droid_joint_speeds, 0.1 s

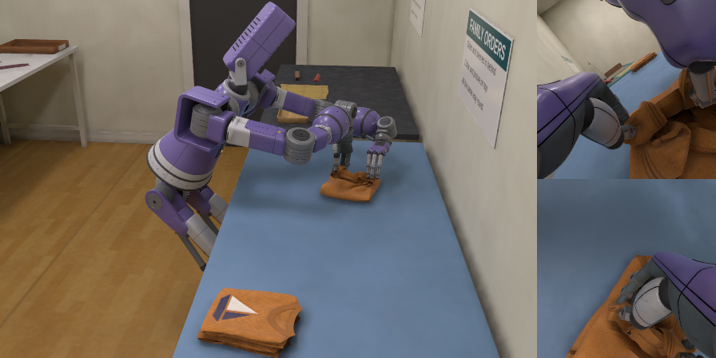R joints 110 -2 -78 80 76 -97 -10, 450 99 859, -1 -56 -83, 0 83 -56, 1, tips 13 41 123, 22 56 125, 4 58 125, -13 54 122. L joints 93 38 -58 67 129 -71 -80, 576 97 857, 0 -50 -87, 0 87 -50, 0, tips 17 -43 123, 17 -59 126, 4 -56 125, -13 -53 122. Torso joints 334. Base. Camera 913 -1797 1720, -33 85 -42, 93 36 0

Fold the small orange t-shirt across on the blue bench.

[0.00, 0.00, 0.00, 0.00, 0.00, 0.00, 0.00, 0.86, 0.003, -0.022, 0.009, -0.001, 0.016, 0.009, -0.004, 0.014, 0.000, 0.000, 0.019, 0.000, 0.00, 0.00, 0.00, 0.00, 0.00, 0.00, 0.00, 0.86, -0.003, 0.035, 0.012, 0.000, 0.000, 0.000, 0.000, 0.000, 0.000, 0.000, -0.036, -0.001, 0.000, 0.000, 0.000, 0.00]
